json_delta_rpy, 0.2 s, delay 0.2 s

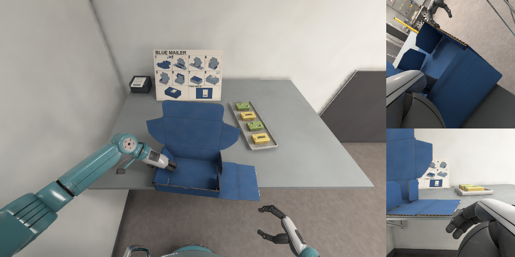R 251 -257 -24, 38 68 -62, 92 -25 30, 57, tips 15 10 124, 22 82 125, 4 83 125. L 447 138 21, 21 3 -98, 12 99 6, 76, tips 15 -2 124, 21 -92 125, 4 -92 125. Base. Head 0 48. Camera 118 1 645, 67 0 -74, 0 -100 0

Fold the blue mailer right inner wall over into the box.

{"right": {"position": {"x": 12.2, "y": 6.1, "z": 16.5}, "rotation": {"roll": -0.9, "pitch": -0.9, "yaw": 1.7}}, "left": {"grip": 0.83}}
